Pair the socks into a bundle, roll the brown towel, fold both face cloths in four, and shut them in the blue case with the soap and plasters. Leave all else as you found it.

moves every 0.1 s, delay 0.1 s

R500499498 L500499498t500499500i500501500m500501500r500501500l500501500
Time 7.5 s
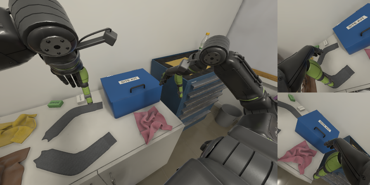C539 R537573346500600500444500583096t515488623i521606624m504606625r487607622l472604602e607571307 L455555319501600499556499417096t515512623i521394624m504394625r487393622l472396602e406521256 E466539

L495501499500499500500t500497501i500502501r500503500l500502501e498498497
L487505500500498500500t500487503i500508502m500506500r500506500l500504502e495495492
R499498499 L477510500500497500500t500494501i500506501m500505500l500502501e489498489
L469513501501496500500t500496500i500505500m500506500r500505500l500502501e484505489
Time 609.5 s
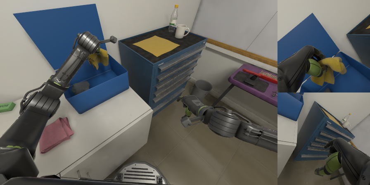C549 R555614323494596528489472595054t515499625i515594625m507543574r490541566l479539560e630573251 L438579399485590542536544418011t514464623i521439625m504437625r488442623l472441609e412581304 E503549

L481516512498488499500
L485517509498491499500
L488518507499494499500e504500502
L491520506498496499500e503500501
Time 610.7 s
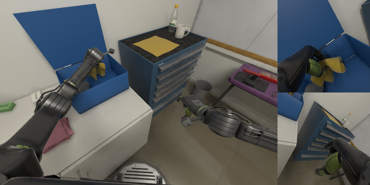C549 R555614323494596528489472595054t515499625i515594625m507543574r490541566l479539560e630573250 L424610408483595527558532425011t513465623i521440625m504438625r488442622l472441609e420585305 E503549

L500506499t503485495
hold
hold
hold
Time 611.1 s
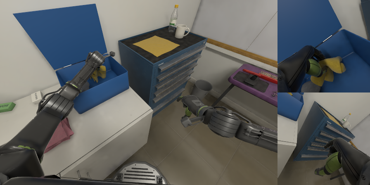C549 R555614323494596528489472595054t515499625i515594625m507543574r490541566l479539560e630573251 L425614408484595525559530425011t513465624i521440625m504438625r488442622l472442609e421586305 E503549

hold
hold
hold
hold
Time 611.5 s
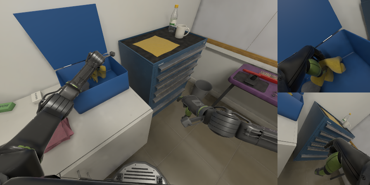C549 R555614323494596528489472595054t515499625i515594625m507543574r490541566l479539560e630573251 L425614408484595526559530425011t513465624i521440625m504438625r488442622l472442609e421586305 E503549

hold
hold
hold
L497499503
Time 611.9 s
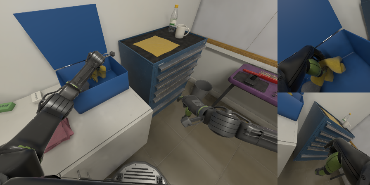C549 R555614323494596528489472595054t515499625i515594625m507543574r490541566l479539560e630573251 L425614408484595526559530425011t513465624i521440625m504438625r488442622l472442609e421586305 E503549

L494500507501500501500
L493503509503500502500
L494506508503500502500
L497510504
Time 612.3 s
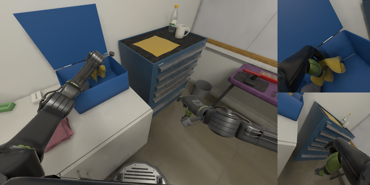C549 R555614323494596528489472595054t515499625i515594625m507543574r490541566l479539560e630573251 L422615411482595527558532426011t513465624i521440625m504438625r488442622l472442609e423585306 E503549

L500512500
L502511495
L505507491
L507502487
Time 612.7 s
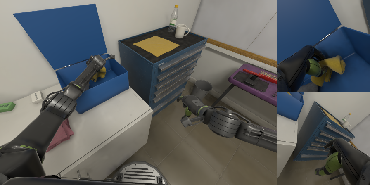C549 R555614323494596528489472595054t515499625i515594625m507543574r490541566l479539560e630573250 L422620412482594528558534426011t513465624i521440625m504438625r488442622l472442609e424586306 E503549

L510501485
L511501484
L512503484e494507494
L511503484
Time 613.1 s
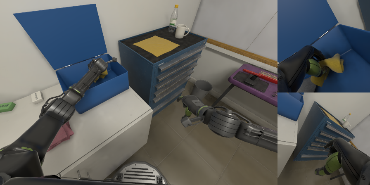C549 R555614323494596528489472595054t515499625i515594625m507543574r490541566l479539560e630573251 L427621406481594529558534426011t513465624i521440625m504438625r488442622l472442609e422591303 E503549

L511504484499500499500
L510506486498500498500
L508508488497500498500
L505510493496500497500
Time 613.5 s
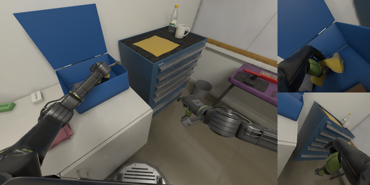C549 R555614323494596528489472595054t515499625i515594625m507543574r490541566l479539560e630573251 L432624400483595527558532425011t513465624i521440625m504438625r488442622l472442609e419594300 E503549

L501513497495500496500i500509497
L499515500493500495500
L499516501492500494500
L497513503493500494500
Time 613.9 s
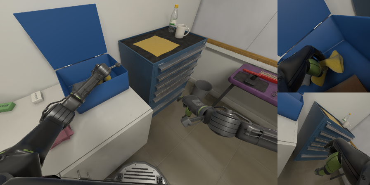C549 R555614323494596528489472595054t515499625i515594625m507543574r490541566l479539560e630573251 L433630398488597520560523423011t513465624i521440625m504438625r488442622l472442609e421595300 E503549

L495511504494500495500r500502499
L496507504496500496500
L497504503497500497500
Lt503484495
